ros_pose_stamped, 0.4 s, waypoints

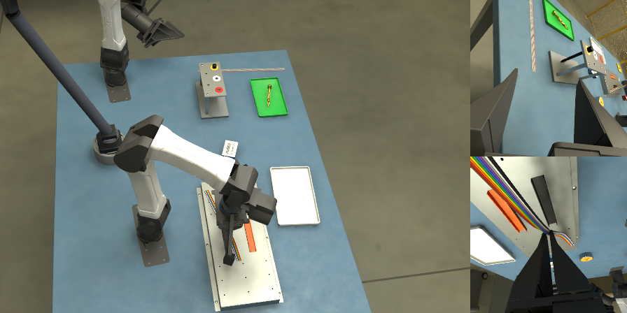R 250 -398 105, 6 37 -93, -99 16 0, 5. L 292 364 103, 68 -64 -37, -34 -72 61, 75. Camera -22 -1095 1384, 22 57 -79, 96 -28 7
right_pose: {position: {x: 0.2498, y: -0.3980, z: 0.1053}, orientation: {x: -0.637, y: 0.747, z: 0.124, w: 0.143}}
right_gripper: {position: 0.0050}
left_pose: {position: {x: 0.2916, y: 0.3643, z: 0.1025}, orientation: {x: 0.828, y: -0.016, z: 0.416, w: 0.375}}
left_gripper: {position: 0.0750}

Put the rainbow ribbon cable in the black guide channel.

right_pose: {position: {x: 0.2466, y: -0.4073, z: 0.0931}, orientation: {x: -0.590, y: 0.773, z: 0.144, w: 0.183}}
